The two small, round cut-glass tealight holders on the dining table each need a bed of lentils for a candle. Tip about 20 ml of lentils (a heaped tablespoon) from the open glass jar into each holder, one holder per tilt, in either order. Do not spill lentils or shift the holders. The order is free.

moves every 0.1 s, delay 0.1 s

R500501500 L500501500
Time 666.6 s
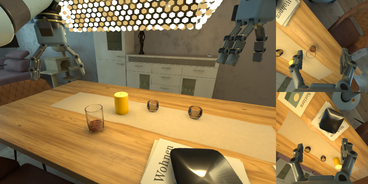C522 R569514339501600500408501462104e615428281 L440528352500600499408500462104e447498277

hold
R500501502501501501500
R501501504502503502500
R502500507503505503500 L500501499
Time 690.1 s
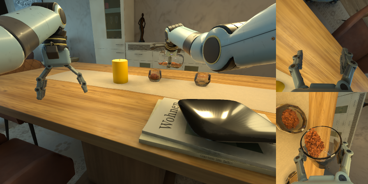C522 R549528449509561578510421561078e551506325 L441543351504599490408500462104e446505280

R517489492495501518500
R516489492495500518500
R514490491495500519500
R513492491495500519500
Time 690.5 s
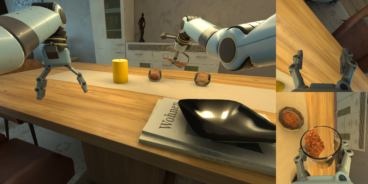C522 R555524446492566574531431565078e560505326 L441543351504599490408500462104e446505280

R513493491495499519500
R513494492496499519500
R513495492495500519500
R513497492495500518500
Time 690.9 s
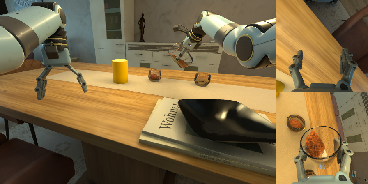C522 R560521443473566570548446569078e570504325 L441543351504599490408500462104e446505280

R513496492495500518500
R514497491495501518500
R515496489495501519500
R516496486495500519500
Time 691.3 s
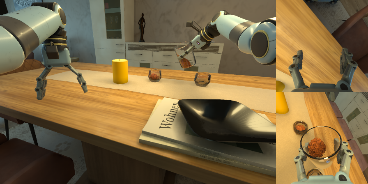C522 R565519439456561566560465572078e577502325 L441543351504599490408500462104e446505280

R520494484496499518500
R529493480497496513500
R537492477499494506500
R539493480502493496500
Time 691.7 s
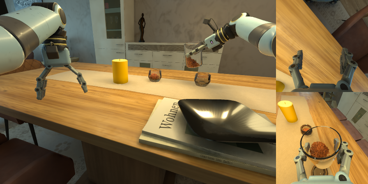C522 R575516432441552561563483576078e587502322 L441543351504599490408500462104e446505280

R536497486504494487500
R530499493506494483500
R525500497507495482500
R522500500507495482500
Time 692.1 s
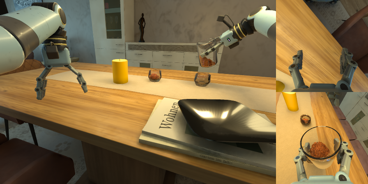C522 R589515427445558560552468579078e595500319 L441543351504599490408500462104e446505280

R520500501507495482500
R518500503508495482500
R517502504508496482500
R515504504508496483500
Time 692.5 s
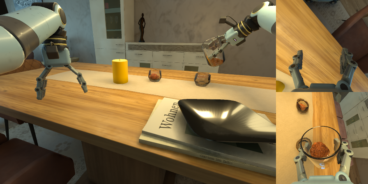C522 R597515428457565563536448578078e596498319 L441543351504599490408500462104e446505280

R513505505508496483500
R511507506508496483500
R509508506508496483500
R506510506509496483500
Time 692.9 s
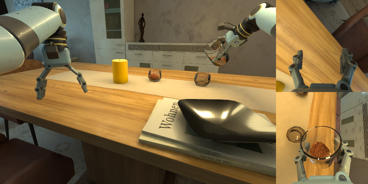C522 R602518431469567568516433573078e596500318 L441543351504599490408500462104e446505280

R504512505509496483500
R502513504509496484500
R500512503510496484500
R498511502509496485500
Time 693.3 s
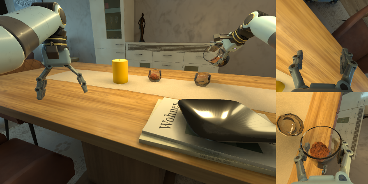C522 R604523433481564575495423564078e597507316 L441543351504599490408500462104e446505280

R497509500508497487500
R496507499507498490500
R496505498506499492500
R497503498505499494500
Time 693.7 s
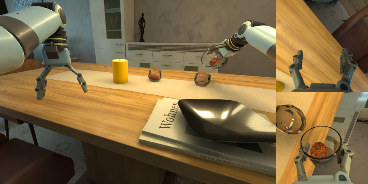C522 R602526434489557581479419555078e599515311 L441543351504599490408500462104e446505280

R498501498503499496500
hold
hold
hold
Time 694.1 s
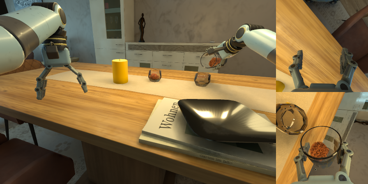C522 R601527433491555583474418552078e600517309 L441543351504599490408500462104e446505280

R499500499
hold
R499500499501500499500
hold
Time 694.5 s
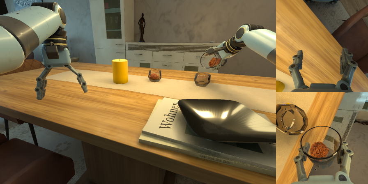C522 R601527433491555583474418552078e600517309 L441543351504599490408500462104e446505280

R500500499502500498500
R499501499503500496500
R498502498504500495500
R497502498504500494500
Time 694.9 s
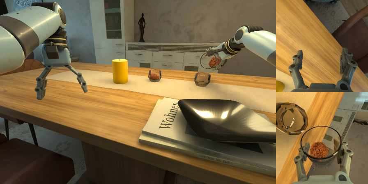C522 R601527433493553584471418549078e600519308 L441543351504599490408500462104e446505280

R497500498504500494500
R496500497504500494500
R496500497505500494500
R496500498505500494500
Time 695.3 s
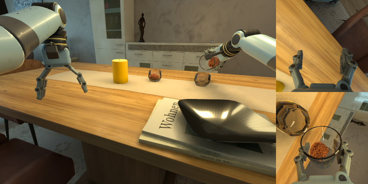C522 R600528432498549587464418545078e601522306 L441543351504599490408500462104e446505280

R497499498504500494500
R497499498504500494500
R497499498503499495500
R498500498503500496500
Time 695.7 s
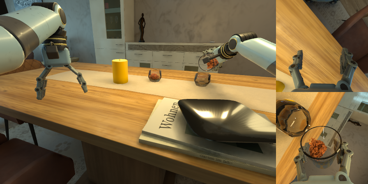C522 R598527432501543590458419540078e601524304 L441543351504599490408500462104e446505280

R499499499502500497500
R499499499502500498500
R499498499501500498500
R499499498502500498500
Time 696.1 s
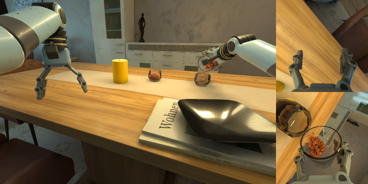C522 R598527432503541591454419538078e601525303 L441543351504599490408500462104e446505280

R499499498502500498500
R500499498502500497500
R499498499
R499498499501500498500
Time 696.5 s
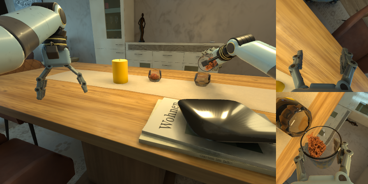C522 R598527431504539592452420536078e601526302 L441543351504599490408500462104e446505280

R499499499501500498500
R499499499502500497500
R499499499
R499499499502500498500
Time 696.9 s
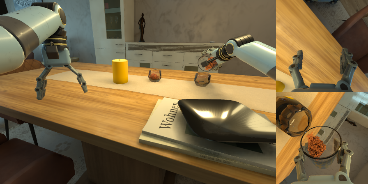C522 R597527431505537593449421535078e601527301 L441543351504599490408500462104e446505280

R499499499
R499499499501500498500
R499499499
R499499499501500499500
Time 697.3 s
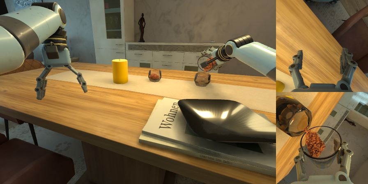C522 R597526431506536593448422534078e601527301 L441543351504599490408500462104e446505280

R500500499
hold
hold
hold
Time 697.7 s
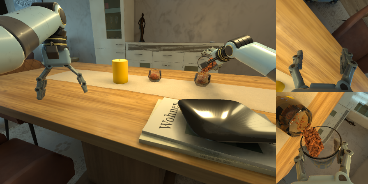C522 R597526431506536593448422533078e601528301 L441543351504599490408500462104e446505280

hold
hold
hold
R500500499500500500500
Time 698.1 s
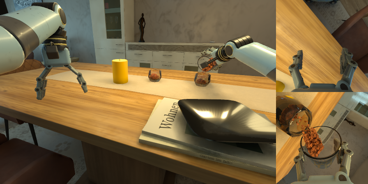C522 R597526431506536593448422533078e601528301 L441543351504599490408500462104e446505280

R501500500499500502500
R502501501497500505500
R503503502495500507500
R503504502494500509500
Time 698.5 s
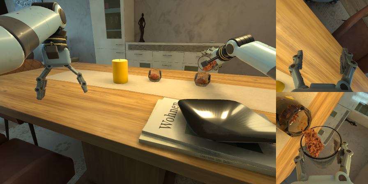C522 R597527431504539592452420536078e601527301 L441543351504599490408500462104e446505280

R503504502493500510500
R503504501494500509500
R503503501496500506500
R502502500498500504500
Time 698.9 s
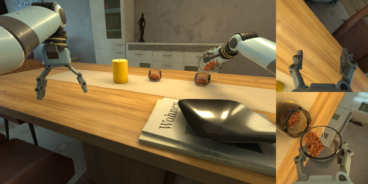C522 R599529432498547588462418543078e601523304 L441543351504599490408500462104e446505280

hold
R500500499500500500500
hold
hold
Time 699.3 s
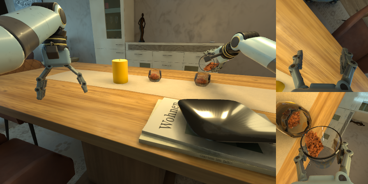C522 R599529432497548588464418544078e601523305 L441543351504599490408500462104e446505280

hold
R500500500499500501500
R501500501497501503500
R503501502495501507500
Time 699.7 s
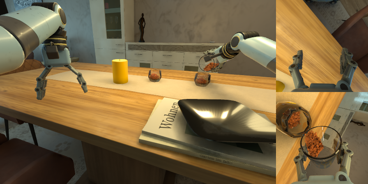C522 R599529433497549587465418545078e601522305 L441543351504599490408500462104e446505280

R504500502493501510500
R508495503491501512500
R511488503490503514500
R511483501490504515500
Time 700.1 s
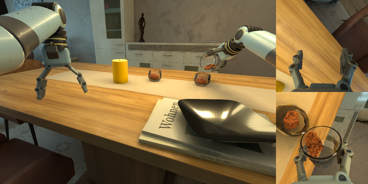C522 R602528434490558581479419555078e599517310 L441543351504599490408500462104e446505280

R508481499490504516500
R503479497491504516500
R498479496491504516500
R491481494491503515500
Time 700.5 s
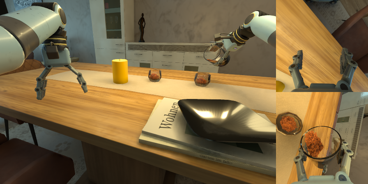C522 R605521433479565573502425567078e597506316 L441543351504599490408500462104e446505280

R483484494492503516500
R472487495492503516500
R464491496492503517500
R455495495491503517500
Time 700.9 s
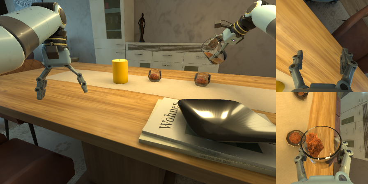C522 R596515431466567566521437575078e594499319 L441543351504599490408500462104e446505280

R450497495492504517500
R446499495492504517500
R445500494493505517500
R444500494494505517500
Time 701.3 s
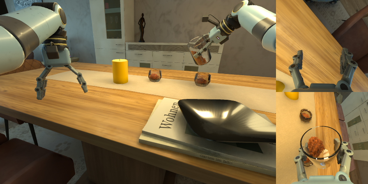C522 R576514430454565561539454580078e589503321 L441543351504599490408500462104e446505280

R444499493494505516500
R445498494495505516500
R445497494495505515500
R445497494496504514500
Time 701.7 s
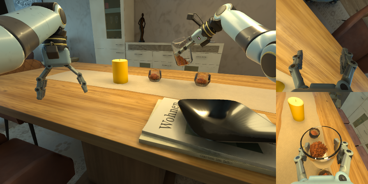C522 R553514428444558559555471579078e583511320 L441543351504599490408500462104e446505280

R444494496497503513500
R445493497497503511500
R445489499498503510500
R446487500498503510500
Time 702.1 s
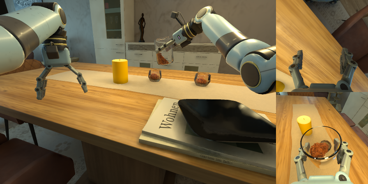C522 R530511427438551560562486577078e573516320 L441543351504599490408500462104e446505280

R448486501498503509500
R453485503499503507500
R459484504499502506500
R467486504499501505500
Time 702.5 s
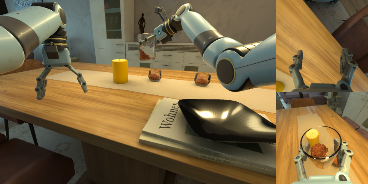C522 R509506428435545561567495574078e559516322 L441543351504599490408500462104e446505280

R474489504499501503500
R482492503499501502500
R489494501
R495497500500500501500
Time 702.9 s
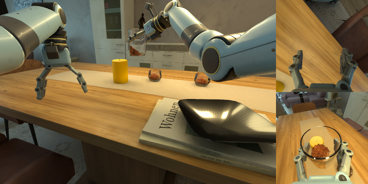C522 R499502430434543561568500574078e550511323 L441543351504599490408500462104e446505280

hold
hold
hold
hold
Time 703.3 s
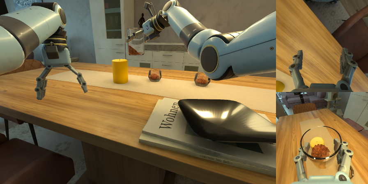C522 R498501431433543561568500574078e549510324 L441543351504599490408500462104e446505280

hold
hold
R501501499 L500499500
Re500495500 L500496500e500492501
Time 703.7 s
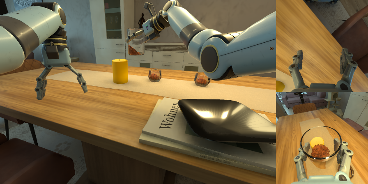C522 R498501431433543561568500574078e550510324 L441543351504599490408500462104e446505280

R500501499e500492498 L500492499e499487500
Re500488497 L500488499e499482499
Re500487496 L500486499e499479499
Re501485496 L500484500e499475499
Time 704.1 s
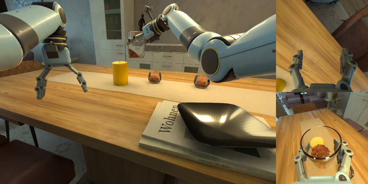C522 R498505431433543561568500574078e550512323 L441542351504599490408500462104e446505280

Re501483496 L500481500e499472499
Re501482495 L500480499e499471499
Re500481495 L500479499e499470499
Re500480495 L500479500e499469499
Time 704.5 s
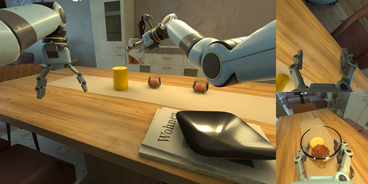C522 R498514431433543561568500574078e550514321 L441542352504599490408500462104e445503280

Re500480496 L500480500e499469499
R500500499e500480496 L500482499e499471499
Re500482497 L500484499e499473499
Re500484498 L500487500e499477499
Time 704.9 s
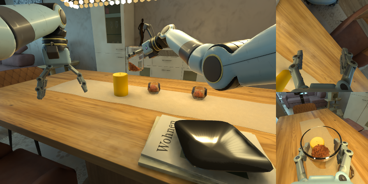C522 R498522432433543561568500574078e550516320 L440543352504599490408500462104e445499279

R500499499e500488499 L500490500e499481500
Re500491500 L500493500e500486500
hold
hold
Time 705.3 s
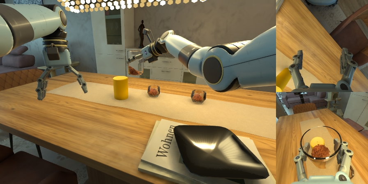C522 R498527432434543561568500573078e549515319 L440544352504599490408500462104e444496279

hold
hold
R500499498
R498498495500499500500
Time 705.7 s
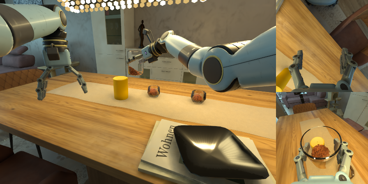C522 R498527432434543561568500573078e549515319 L440544352504599490408500462104e444496279

R494498490500498501500
R487498483500497501500
R480499475500496500500
R473499469500494500500
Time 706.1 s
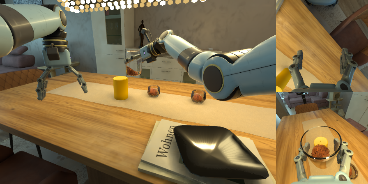C522 R494526427432543559566501575078e549519317 L440544352504599490408500462104e444496279

R466502466500493501500
R459507471500492501500
R453511479500492501500
R451514487500494501500
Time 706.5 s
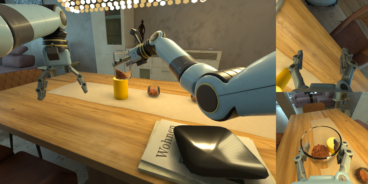C522 R477529414425542551557501582078e542527311 L440543352504599490408500462104e444496279

R452519492
R458525495501500500500
R464530496501502499500
R471532490
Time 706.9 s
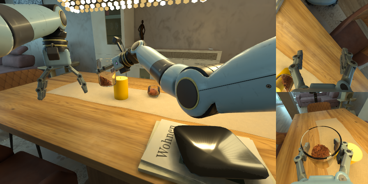C522 R461537413424542550555501583078e533524310 L440543352504599490408500462104e444496279

R476530484500500500500
R480528480
R482525480499499500500
R484523482499499500500
